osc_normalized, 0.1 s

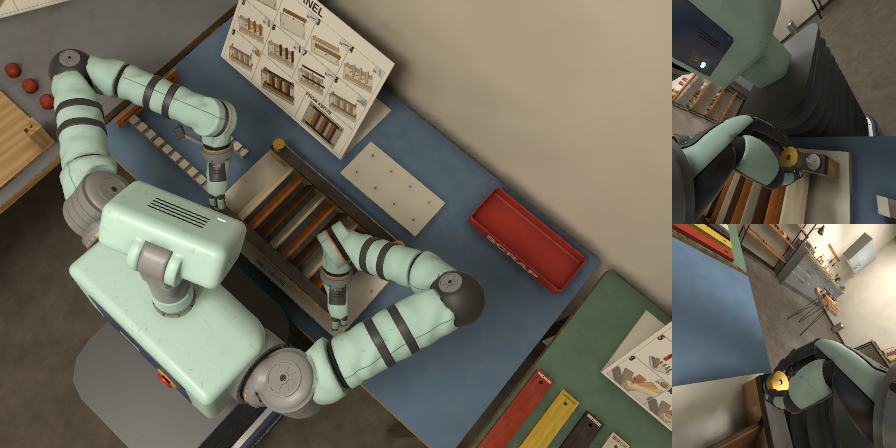R 258 -182 912, 0 0 -100, -77 -64 0, 20, tips 14 23 104, 20 55 105, 5 55 105. L 266 179 947, 1 0 -100, 69 73 0, 20, tips 13 -23 104, 20 -56 105, 6 -55 105. Base. Camera 6 -306 2305, 27 18 -95, 67 -74 5

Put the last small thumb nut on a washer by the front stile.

[0.000, 0.000, 0.000, 0.000, 0.000, 0.000, 0.86, 0.000, 0.000, 0.000, 0.000, 0.000, 0.000, 0.000, 0.000, 0.000, -0.012, 0.009, -0.036, -0.004, 0.008, -0.025, 0.87, 0.000, 0.000, 0.000, 0.000, 0.000, 0.000, 0.000, 0.000, 0.000, 0.000, 0.000, 0.000]
